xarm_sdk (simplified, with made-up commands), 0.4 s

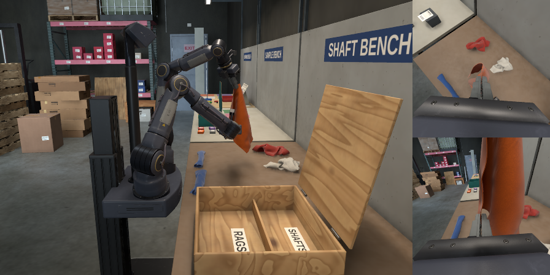R 424 208 1020, 3 98 -19, 100 -3 0, 2. L 456 237 1242, 40 36 -84, 67 -74 1, 2. Base. Camera 294 -1454 1374, 0 97 -23, 100 -1 -1
right.set_servo_cartesian([423.7, 207.7, 1020.2, 180.0, -79.0, 88.2])
right.set_gripper_position(15)
left.set_servo_cartesian([456.1, 237.5, 1242.4, 179.3, -32.6, 42.8])
left.set_gripper_position(16)
base.move(0.0, 0.0, 0.0)

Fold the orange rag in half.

right.set_servo_cartesian([421.1, 173.5, 1024.7, 180.1, -72.4, 88.1])
right.set_gripper_position(0)
left.set_servo_cartesian([453.3, 229.3, 1236.9, 179.3, -27.4, 46.9])
left.set_gripper_position(0)
base.move(-0.2, 0.0, 0.0)
